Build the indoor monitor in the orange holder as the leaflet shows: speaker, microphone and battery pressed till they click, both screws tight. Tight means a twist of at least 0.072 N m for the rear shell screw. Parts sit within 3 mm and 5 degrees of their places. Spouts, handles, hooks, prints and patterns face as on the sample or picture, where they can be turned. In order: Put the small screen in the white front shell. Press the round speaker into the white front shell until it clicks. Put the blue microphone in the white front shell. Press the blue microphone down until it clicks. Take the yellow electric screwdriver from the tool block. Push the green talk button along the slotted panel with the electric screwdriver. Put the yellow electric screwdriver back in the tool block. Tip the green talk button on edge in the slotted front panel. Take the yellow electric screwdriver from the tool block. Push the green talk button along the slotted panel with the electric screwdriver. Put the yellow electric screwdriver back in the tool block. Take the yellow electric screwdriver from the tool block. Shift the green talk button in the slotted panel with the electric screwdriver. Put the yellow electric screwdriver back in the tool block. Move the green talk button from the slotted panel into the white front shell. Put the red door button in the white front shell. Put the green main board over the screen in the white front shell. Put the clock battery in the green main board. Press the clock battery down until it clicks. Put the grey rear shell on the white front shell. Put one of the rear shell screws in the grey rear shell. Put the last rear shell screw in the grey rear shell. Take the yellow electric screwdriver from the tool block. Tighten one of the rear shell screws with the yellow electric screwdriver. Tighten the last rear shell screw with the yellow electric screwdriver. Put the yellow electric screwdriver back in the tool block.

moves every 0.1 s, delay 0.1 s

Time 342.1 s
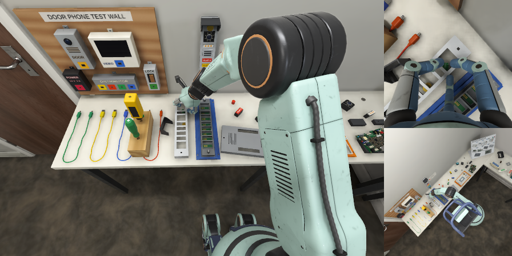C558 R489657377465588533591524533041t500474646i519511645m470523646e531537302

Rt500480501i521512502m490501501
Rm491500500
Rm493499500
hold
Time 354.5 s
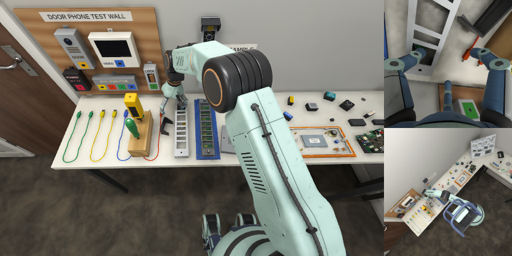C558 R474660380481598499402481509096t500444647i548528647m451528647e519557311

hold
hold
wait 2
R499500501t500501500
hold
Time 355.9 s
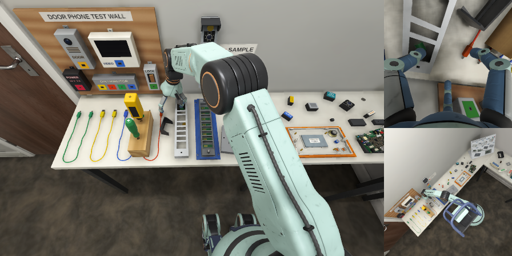C558 R473660381481598499402481509096t500444647i548528647m451528647e518559311

hold
R500499500
hold
R500498500
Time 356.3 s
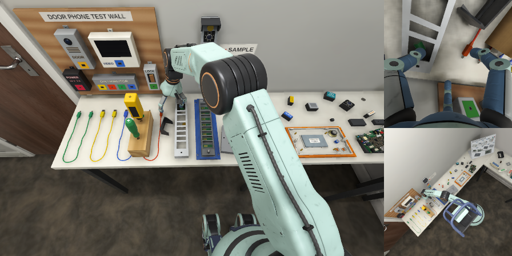C558 R473659382481598499402481509096t500444647i548528647m451528647e518559311

R499497500
R498496500
R497496501
R496496502
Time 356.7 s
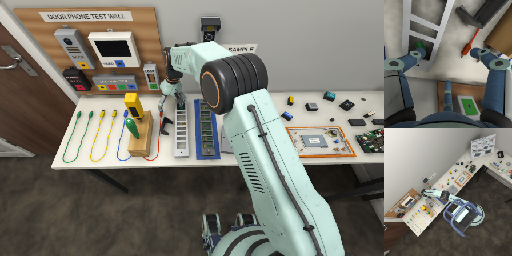C558 R472658382481598499402481509096t500444647i548528647m451528647e518559311

R497498501
hold
hold
hold
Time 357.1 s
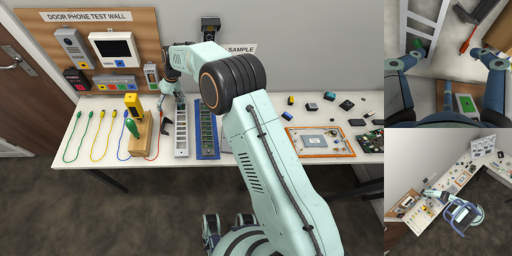C558 R471657382481598499402481509096t500444647i548528647m451528647e518559311

hold
R500500496
R500501492
R501502490
R502504491
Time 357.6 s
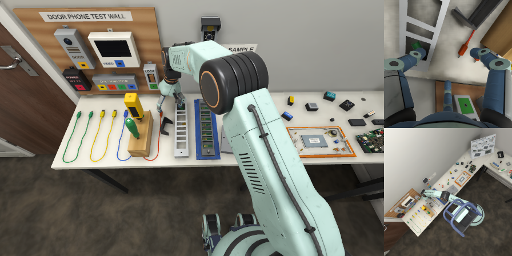C558 R472658379481598499402481509096t500444647i548528647m451528647e518556310

R501505494
R500506498
R501505501
R501503502
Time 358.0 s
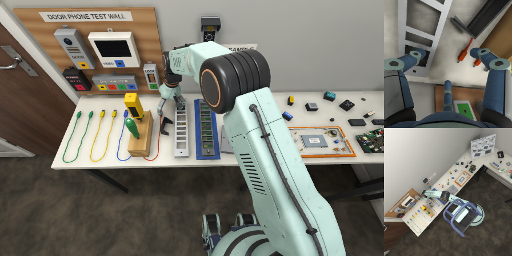C558 R472660378481598499402481509096t500444647i548528647m451528647e518556310

R502501501
R502501501
R502500501
R503500501
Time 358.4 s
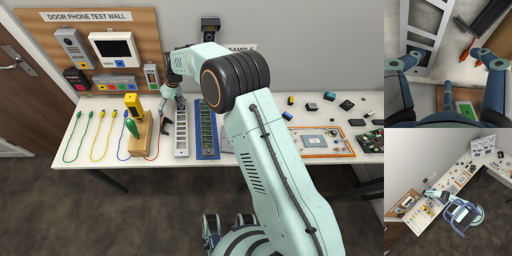C558 R473660378481598499402481509096t500444647i548528647m451528647e518557310

R503500501
R503500501
R503500501
R503500501
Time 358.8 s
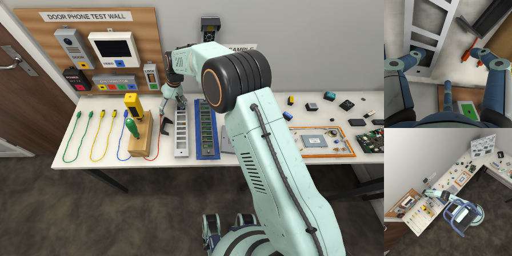C558 R474660379481598499402481509096t500444647i548528647m451528647e519556310

R502500501
R502500501
R502500501
R501500501
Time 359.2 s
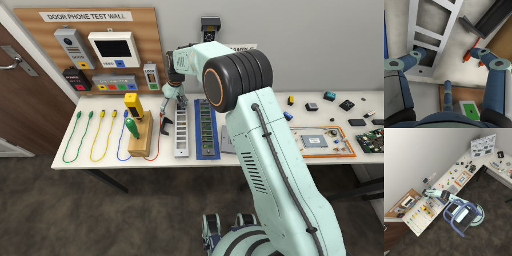C558 R475660379481598499402481509096t500444647i548528647m451528647e519556311

R500500501
hold
hold
R500499499
R499497498
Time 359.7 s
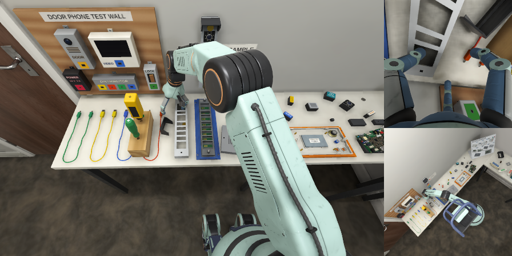C558 R475660379481598499402481509096t500444647i548528647m451528647e519556311

R497496498
R495494500
R495493503
R495495505
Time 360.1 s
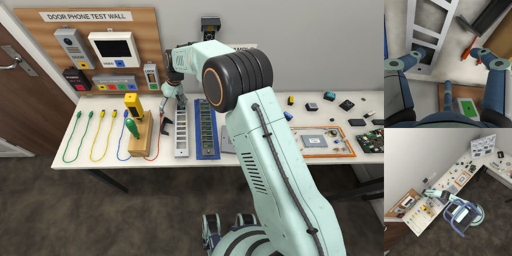C558 R473658379481598499402481509096t500444647i548528647m451528647e519556310

R495497506
R496499505
hold
R500500500
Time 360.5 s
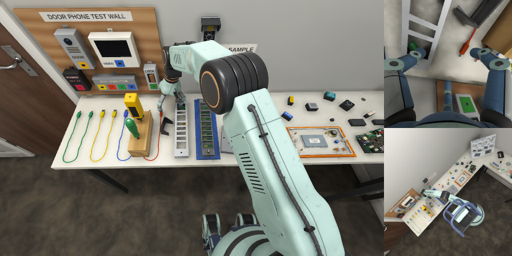C558 R472657381481598499402481509096t500444647i548528647m451528647e518558311

hold
hold
hold
R503501503500503500500
R506503507500506500500
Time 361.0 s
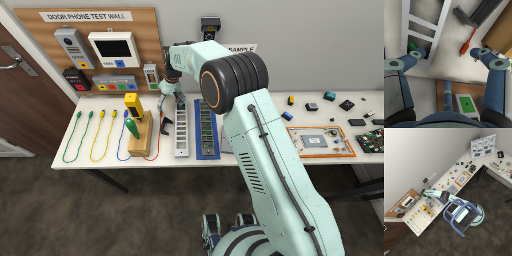C558 R472657381481598499402481509096t500444647i548528647m451528647e518558311

R508504508500507500500
R508504508500507500500
R505503505
R502503501
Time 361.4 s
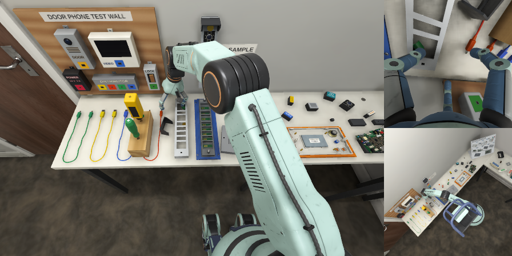C558 R475658384481598501404481519096t500444647i548528647m451528647e519559312

R500503500
R500503500
R500501499500498500500
R500501497500496500500
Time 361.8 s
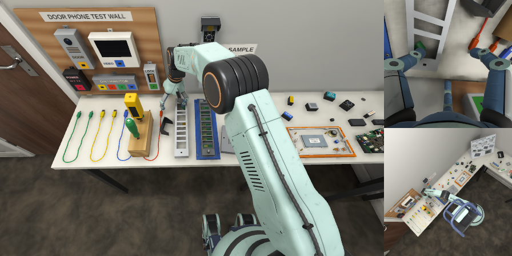C558 R475660385481598501404481520096t500444647i548528647m451528647e519560312

R499501496500492500500
R499501494500488500500
R499501493500486500500
R499500493500486500500
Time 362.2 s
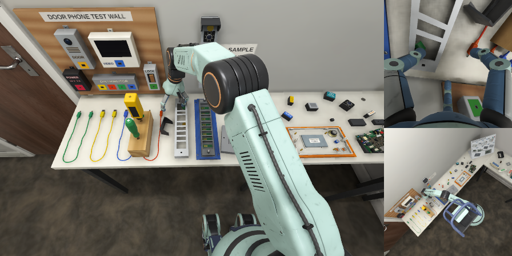C558 R475660383481598499402481506096t500444647i548528647m451528647e519560312

R500500494500486501500t500501500
R500500494500487501500
R501501494500489500500
R501501495500490500500
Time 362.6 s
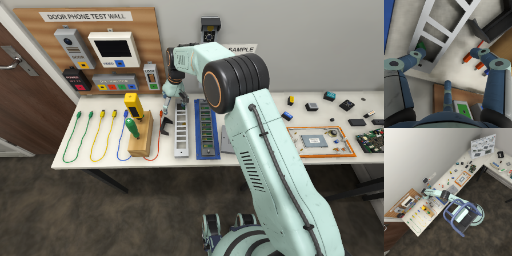C558 R475660380481598495403481486096t500444647i548528647m451528647e519559312

Rt500499500
hold
R500500500500500500500
hold
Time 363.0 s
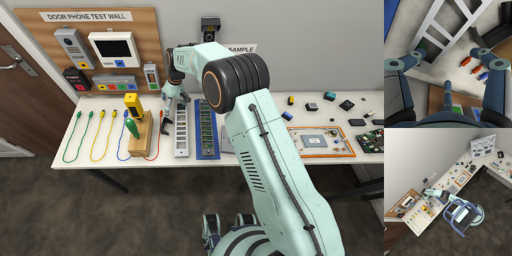C558 R475660379482598494404481479096t500445646i548528647m451528647e519559312

hold
hold
R499499500
R499498501500502500500
R499497502500504500500
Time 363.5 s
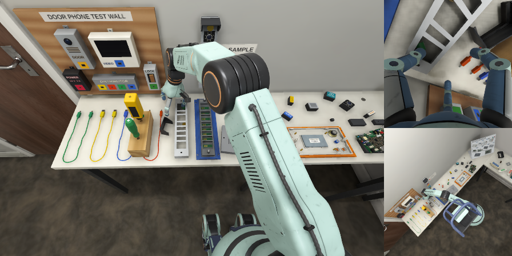C558 R475659379482598494404481480096t500444647i548528647m451528647e519559312

R496497505500509500500
R493497507500514500500
R491498507500516501500
R492501506500515501500
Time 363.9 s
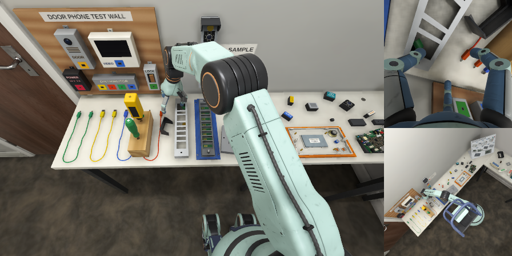C558 R473658381481598497402481498096t500444647i548528647m451528647e518559312

R494504504500511500500
R496506503500507500500
R498507502
R500508500
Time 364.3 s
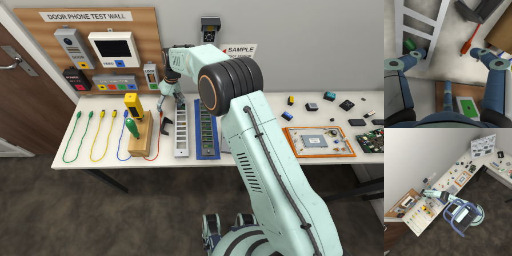C558 R471660383480598499402481509096t500444647i548528647m451528647e517562312

R500507500
R500505500
hold
hold
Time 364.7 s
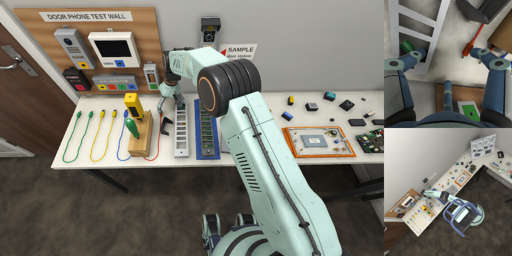C558 R471662383480598500402481509096t500444647i548528647m451528647e517563313

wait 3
R501500501
R502500502
R503500502
R503500501
hold
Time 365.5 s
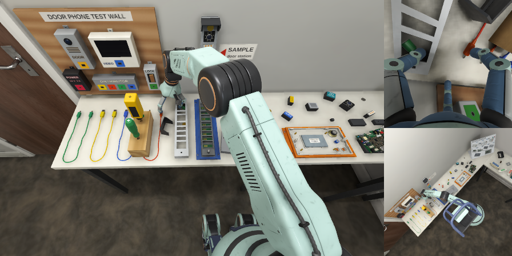C558 R472662383480598499402481509096t500444647i548528647m451528647e517563313

R501500499
R500500498
R500500497
hold
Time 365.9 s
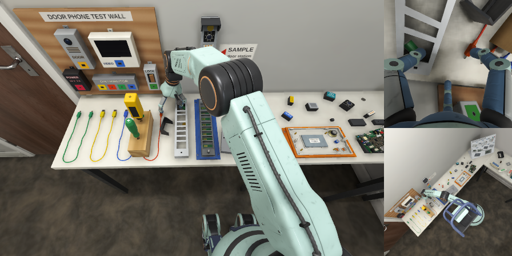C558 R472662383480598499402480509096t500444647i548528647m451528647e518562313

R501500498
R501500498
R501500498
hold
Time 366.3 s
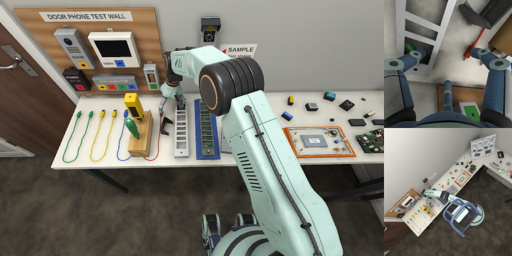C558 R472663382480598499402481509096t500444647i548528647m451528647e518561312

hold
hold
hold
hold
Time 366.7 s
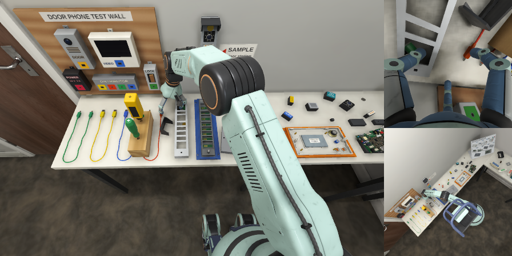C558 R472663382480598499402481509096t500444647i548528647m451528647e518561312

hold
hold
R499500500
R498500501
R498500504
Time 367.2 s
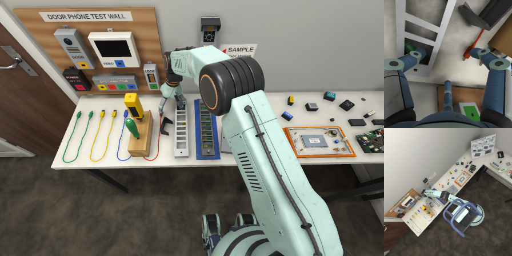C558 R472663382480598499402481509096t500444647i548528647m451528647e517561312

R500500505
R501501504
R502500502
R502500500
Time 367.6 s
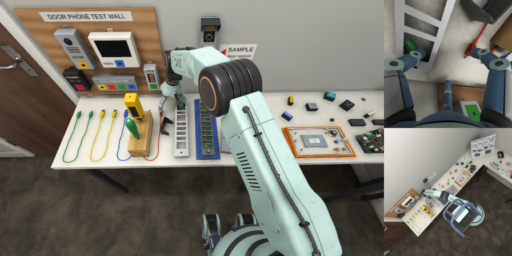C558 R472663384480598499402481509096t500444647i548528647m451528647e518563313

R501500499
R500500498
R500500498
hold
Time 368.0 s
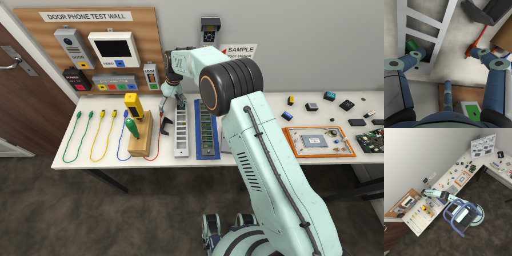C558 R472662383480598499402481509096t500444647i548528647m451528647e518562313

R500500499
R500500498
hold
R500500499
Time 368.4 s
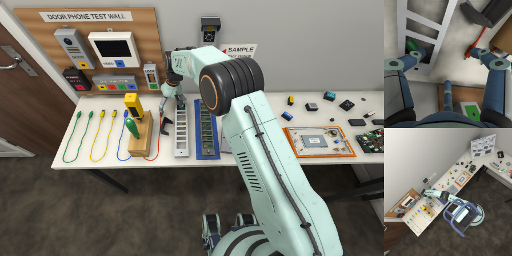C558 R472663382480598499402481509096t500444647i548528647m451528647e518562312

hold
hold
hold
hold
hold
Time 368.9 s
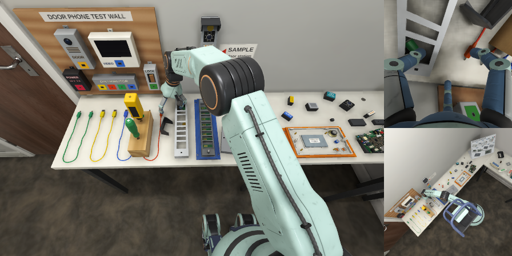C558 R472663382480598499402481509096t500444647i548528647m451528647e518561312

hold
R499500499
R498500498
R498500497
R499500496
R501500496
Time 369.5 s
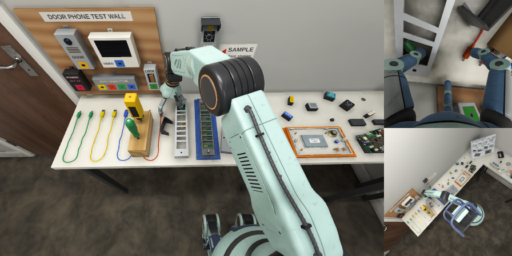C558 R472663381480598500402480509096t500444647i548528647m451528647e518561312

R502500498
R502500500
R502500500
hold
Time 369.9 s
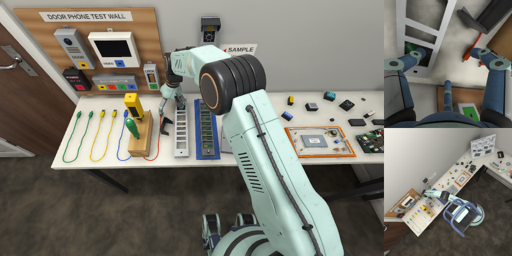C558 R473662380480598500402480509096t500444647i548528647m451528647e518560312

R500500499
R500501498
hold
R501500498
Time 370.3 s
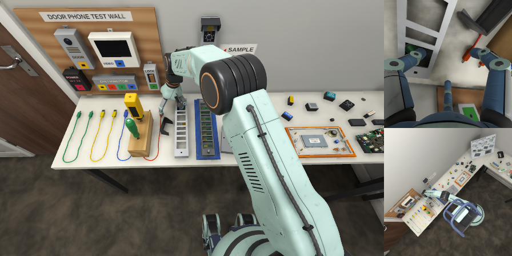C558 R473663380480598500402480509096t500445647i548528647m451528647e518559312

R501500498
hold
R500500499t500498500
hold
